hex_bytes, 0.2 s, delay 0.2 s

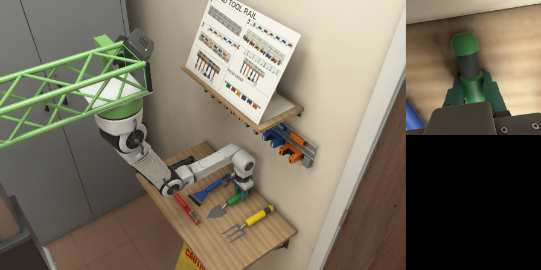R 170 1360 1077, 0 100 0, 61 0 -79, 30. Base. Camera 1375, 0 68 74, 100 0 0

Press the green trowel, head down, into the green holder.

7D57686007F585A802FFF800800800
